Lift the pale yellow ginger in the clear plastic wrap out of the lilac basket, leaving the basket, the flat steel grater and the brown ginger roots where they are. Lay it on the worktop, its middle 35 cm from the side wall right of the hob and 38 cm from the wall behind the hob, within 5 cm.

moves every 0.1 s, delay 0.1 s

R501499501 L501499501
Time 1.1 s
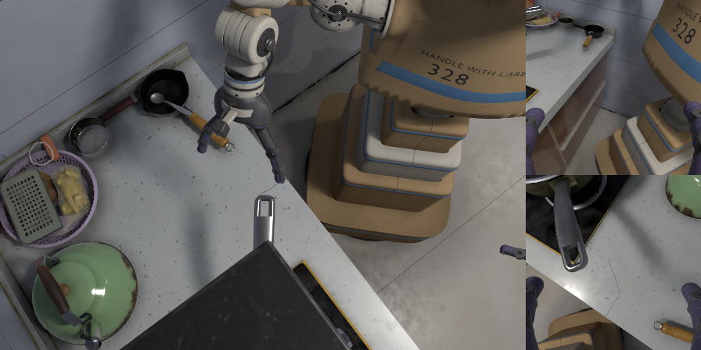C575 R487698308492586449410515540126t500426646i500574647e469641392 L608700286428545552552485584126t500575646i500426647e698679289

R491503493499504502500
R476510481497510505500
R465515472495514506500
R462517469494515507500
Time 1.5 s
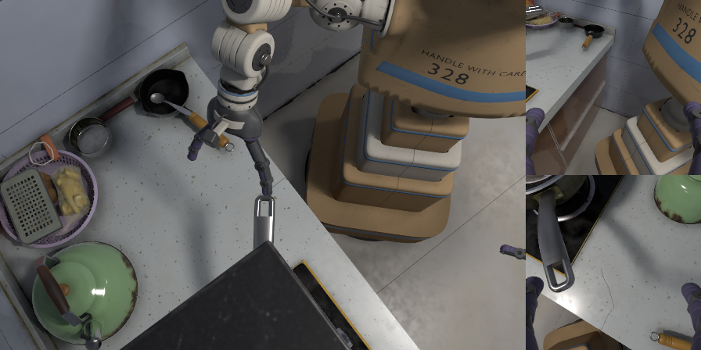C575 R482700304486584448412513546126t500426646i500574647e469640389 L608700286428545552552485584126t500575646i500426647e698679288

R460517470494515508500
R460517472494516508500
R460518478493516508500
R459519483493516509500
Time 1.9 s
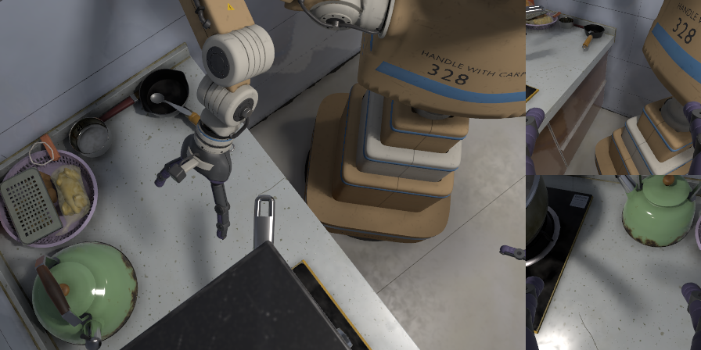C575 R463709289464578448425509565126t500426646i500574647e469638375 L607700286428545552552485584126t500575646i500426647e698679289

R457521490494514508500
R455523498495511506500
R455524508496508504500
R456523515497507504500
